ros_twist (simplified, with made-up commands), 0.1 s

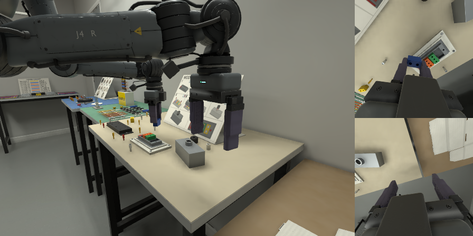R 268 -369 155, 0 0 -100, -14 -99 0, 94. L 371 30 93, 0 0 -100, -81 -58 0, 35. Base. Camera 2 -600 280, 59 77 -25, 79 -61 -2

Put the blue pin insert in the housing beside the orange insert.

right_twist: {linear: {x: 0.000, y: 0.000, z: 0.000}, angular: {x: 0.00, y: 0.00, z: 0.00}}
right_gripper: {position: 0.094}
left_twist: {linear: {x: -0.061, y: 0.010, z: -0.004}, angular: {x: 0.00, y: -0.01, z: -0.72}}
left_gripper: {position: 0.025}
cmd_vel: {linear: {x: 0.000, y: 0.000}, angular: {z: 0.00}}
